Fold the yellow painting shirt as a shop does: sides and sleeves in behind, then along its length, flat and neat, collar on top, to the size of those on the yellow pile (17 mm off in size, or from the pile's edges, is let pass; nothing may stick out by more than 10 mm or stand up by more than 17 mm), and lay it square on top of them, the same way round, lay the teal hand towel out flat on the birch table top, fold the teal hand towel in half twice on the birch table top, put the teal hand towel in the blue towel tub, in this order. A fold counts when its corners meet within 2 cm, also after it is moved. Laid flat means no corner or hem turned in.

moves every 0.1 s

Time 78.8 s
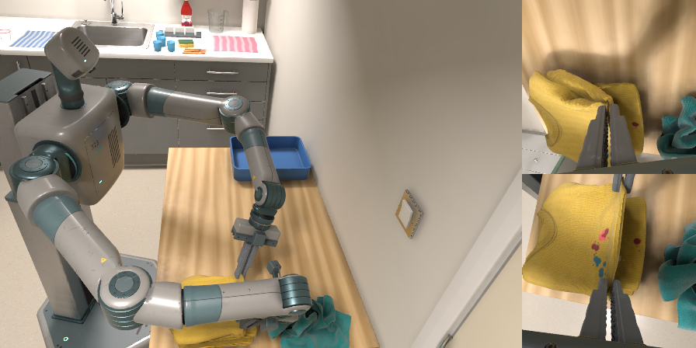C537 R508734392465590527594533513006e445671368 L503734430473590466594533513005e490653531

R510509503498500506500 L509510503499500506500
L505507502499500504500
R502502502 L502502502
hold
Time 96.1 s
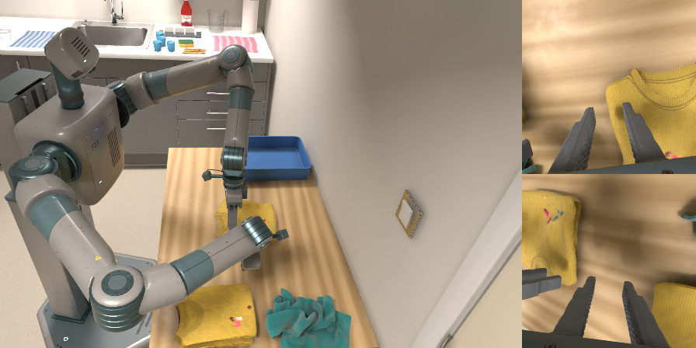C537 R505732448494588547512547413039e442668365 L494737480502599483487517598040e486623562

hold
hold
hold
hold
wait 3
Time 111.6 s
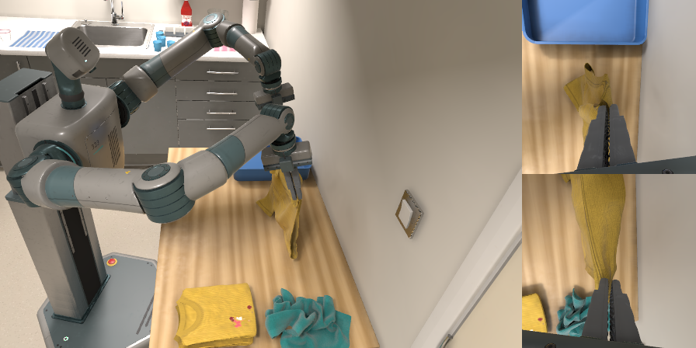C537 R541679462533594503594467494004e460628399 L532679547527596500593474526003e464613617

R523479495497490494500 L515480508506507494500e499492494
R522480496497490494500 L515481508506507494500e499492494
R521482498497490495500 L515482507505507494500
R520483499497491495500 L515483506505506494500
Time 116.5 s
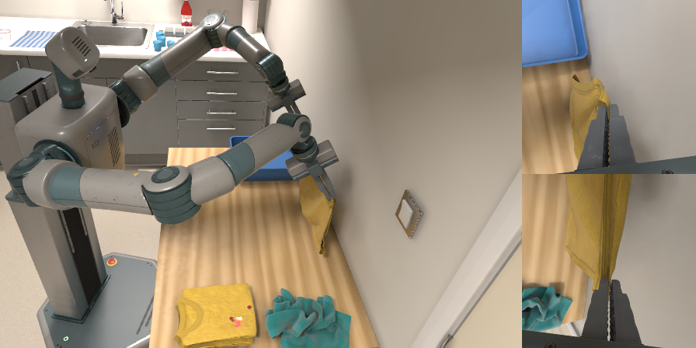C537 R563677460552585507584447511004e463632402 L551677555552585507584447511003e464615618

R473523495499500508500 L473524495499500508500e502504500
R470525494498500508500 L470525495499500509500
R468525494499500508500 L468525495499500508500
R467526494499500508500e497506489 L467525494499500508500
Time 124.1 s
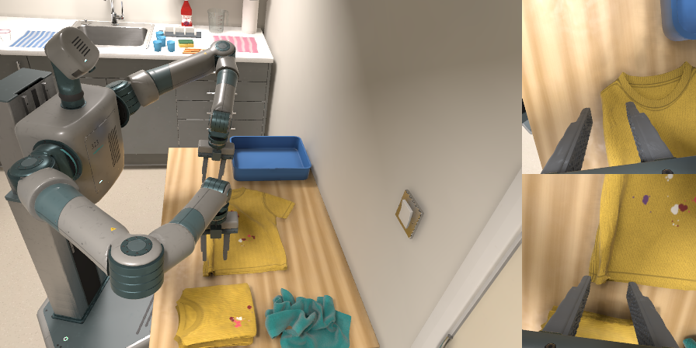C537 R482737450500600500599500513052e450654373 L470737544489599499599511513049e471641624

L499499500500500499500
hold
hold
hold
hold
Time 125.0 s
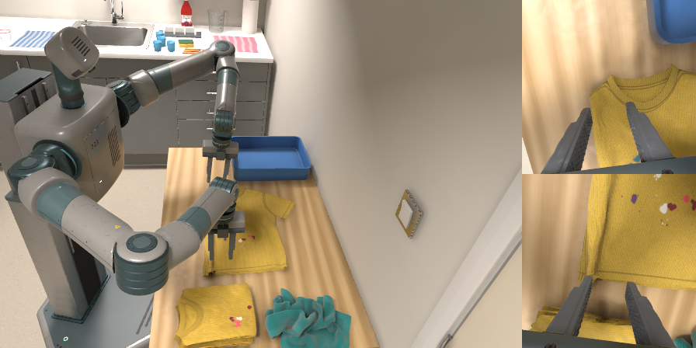C537 R489738451500600500599500513048e452655376 L476737546492600499599508513048e470641625

R538501509 L539502508501500496500
R542503509 L544503509501500496500e502503499
R548505510500500499497 L550504510501500496500e504503497
R553506510 L554506510501500496500e507503493
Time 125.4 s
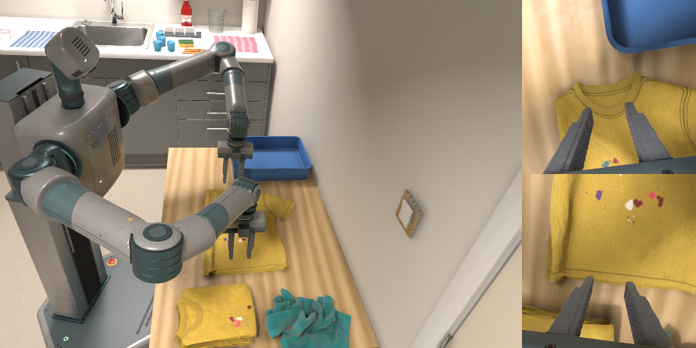C537 R504739454499600500599501513045e458655383 L492739548496600500599504513046e471642625

R558509511 L559509511500500496500e509506490
R558511511 L560510511500500496500
R541508508 L543508508
R521504504 L522503504
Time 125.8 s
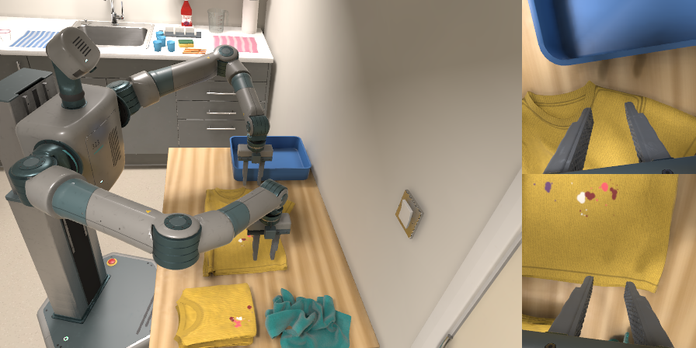C537 R522742457499600500599501513045e465659395 L510743552498600500599502513046e473644622

hold
hold
hold
hold
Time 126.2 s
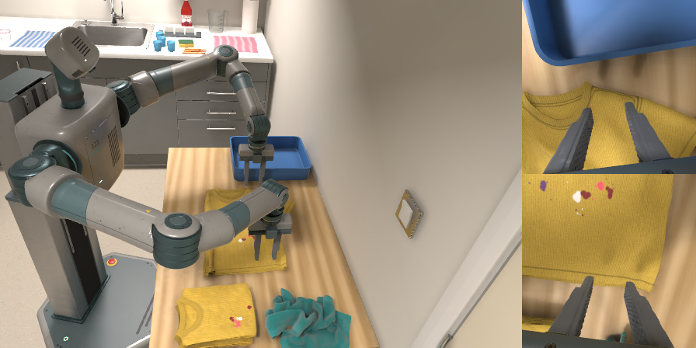C537 R522742458500600500599500513045e465659396 L511742552499600500599501513046e473644622

hold
R499499500
L499499498
hold
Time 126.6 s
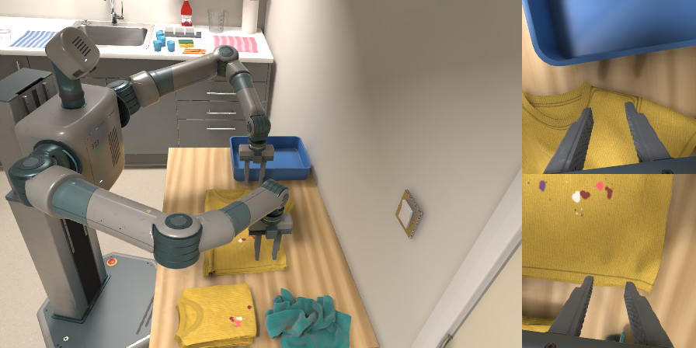C537 R523742458500600500599500513045e465659396 L511742551499600500599501513046e473644622

hold
hold
hold
R500507499 L498507499
R501515499 L497515499
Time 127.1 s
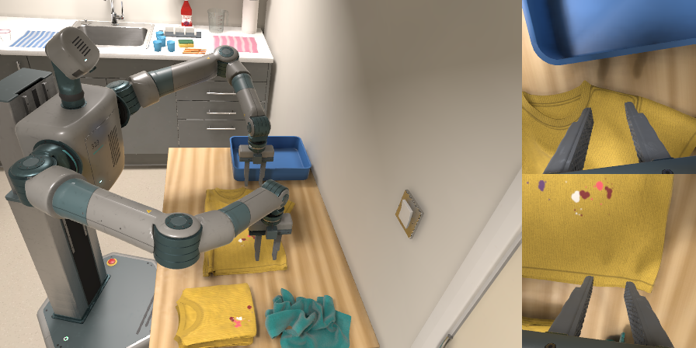C537 R523744458500600500599500513045e465660396 L511744551499600500599501513046e474645621

R501521499 L497520499
R502520499 L498520499
R501517499 L499517499500500499500
R500514499 L498514499
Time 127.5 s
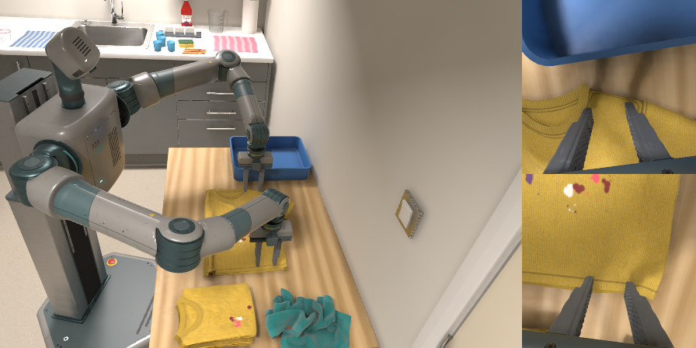C537 R524751458500600500599500513045e466664397 L511751551500600500599500513046e475649621

R499511499 L498511499
R499510499 L499509499
R499508500 L499507499
R499506500 L499505499
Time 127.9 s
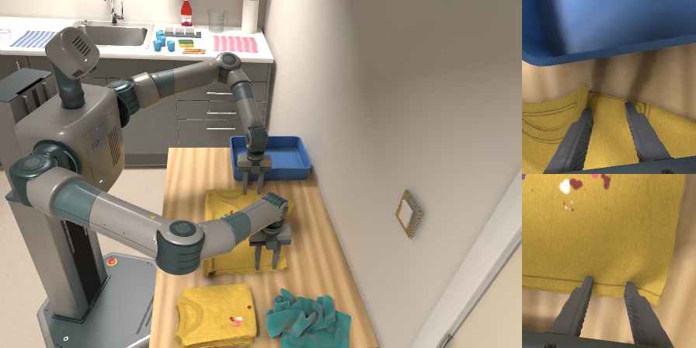C537 R524754457500600500599500513044e466666398 L510754551500600500599500513046e476651620

L499503500500500500497
L499501500
hold
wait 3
R499501500500500500494 L499501500500500500496
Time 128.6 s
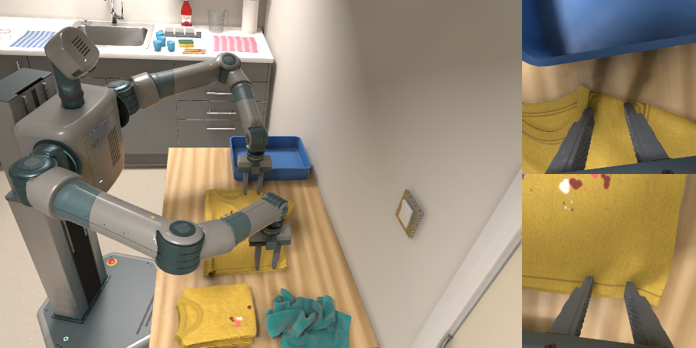C537 R524754457500600499599500513044e466667398 L510754551500600500599500513043e476651620

hold
hold
hold
R499501500501500500495 L499501500501500500495
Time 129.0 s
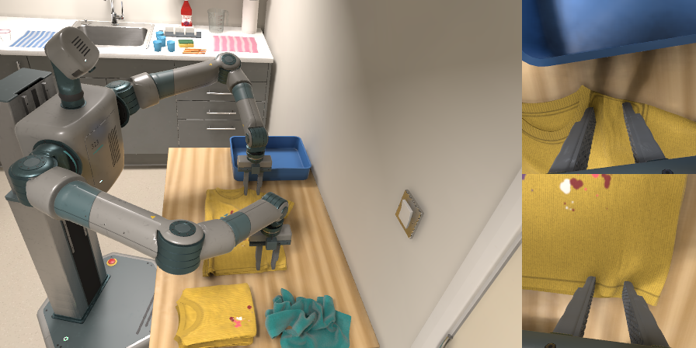C537 R524754457500600499599500513039e466667398 L510754551500600500599500513040e476651620

hold
hold
R499501499500500500500
R499501499500500500495 L499501500500500500494
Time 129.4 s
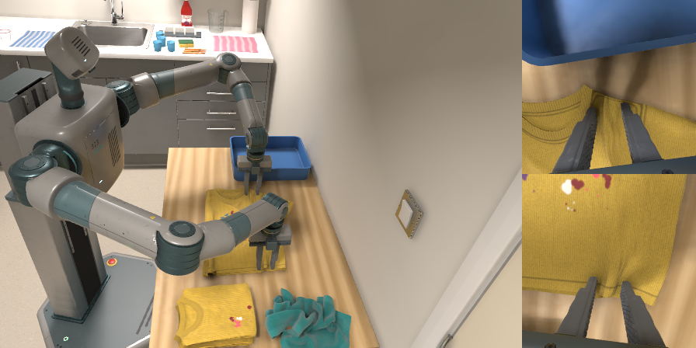C537 R524754458500600500599500513034e466667398 L510754551500600500599500513035e476651620

hold
hold
hold
R499501500500500500495 L499501500500500500495
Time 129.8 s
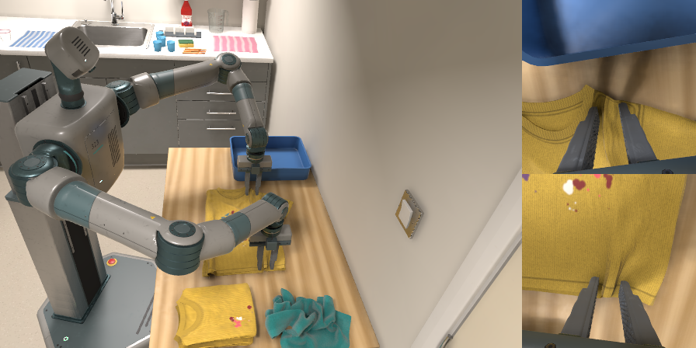C537 R524754457500600500599500513024e466667398 L510754551500600500599500513024e476651620

hold
hold
hold
R499501500500500500495 L499501500500500500495
hold
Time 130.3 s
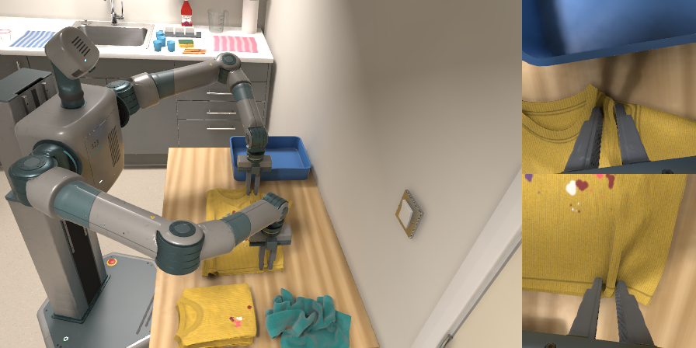C537 R524754458500600500599500513020e466667398 L510754551500600500599500513020e476651620

hold
hold
R499501499500500500494 L499501500500500500495
hold
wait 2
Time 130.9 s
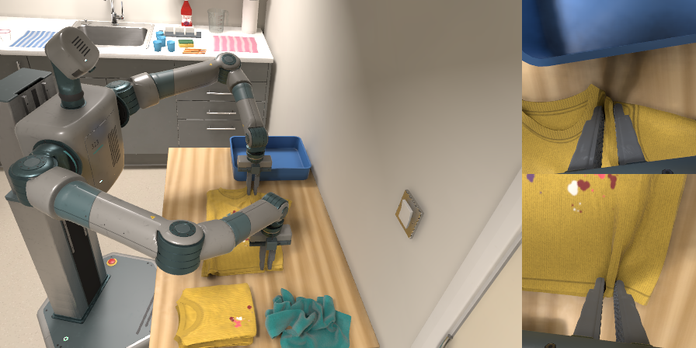C537 R524754458500600500599500513014e466667398 L510754551500600500599500513015e476651620

R499501499500500500495 L499501500501500500494
hold
hold
L499501500500500500500
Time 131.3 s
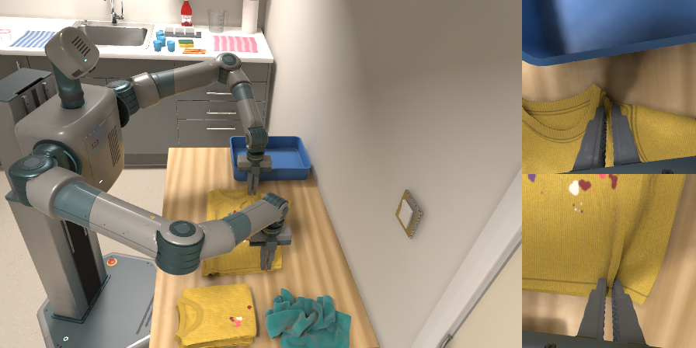C537 R524754457500600500599500513009e466667398 L510754551500600500599500513009e476651620

R498501500500500500495 L499501500500500500495
R498501500500500500495
hold
hold
hold
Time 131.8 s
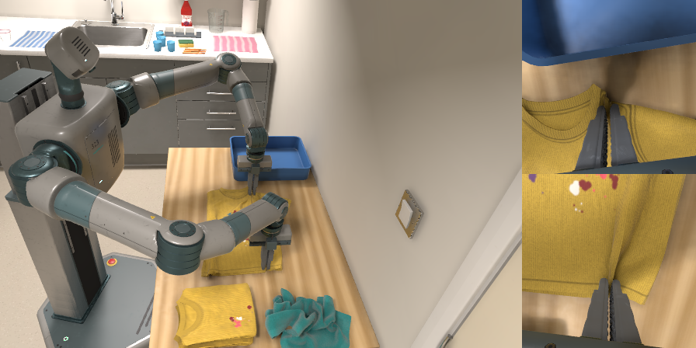C537 R524754458500600500599500513004e466667398 L510754551500600500599500513006e476651620

R499501499500500500490
hold
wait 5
R494492498 L495492500e499494500
R489482496 L490482500e496488503
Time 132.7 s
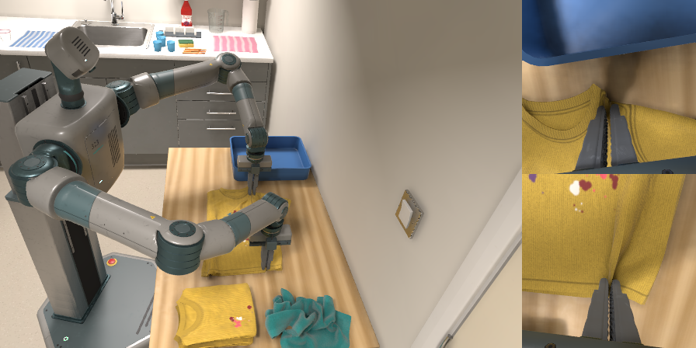C537 R523754457500600500599500513003e466666397 L510754551500600500599500513006e476651620

R485474495 L485474499
R482470495 L482470499
R481470496 L482470499
R482470496 L483470499
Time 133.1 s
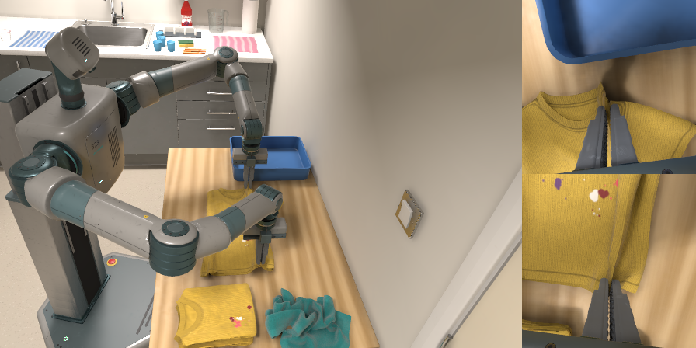C537 R518745456501600500599499513003e463661392 L505745551500600500599500513006e473645623

R482470496 L483470498
R481470495 L482470498
R479470495e492481489 L479469497e492483504
R477469496 L476469496e492482503
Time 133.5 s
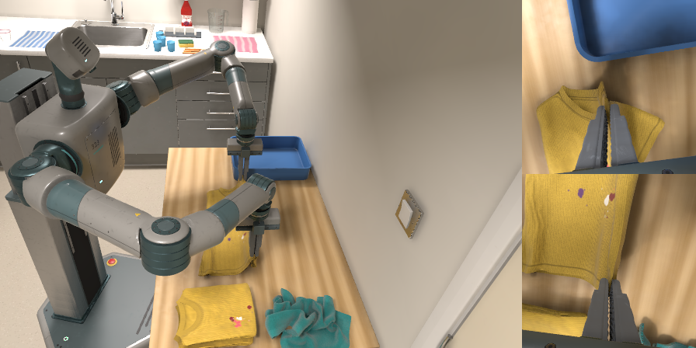C537 R512735455501600500599499513003e460654388 L499735550500600500599500513006e470640626

R474469495 L474468495
R472468496 L472469496
R473468495 L473468496
R475468496 L475468496
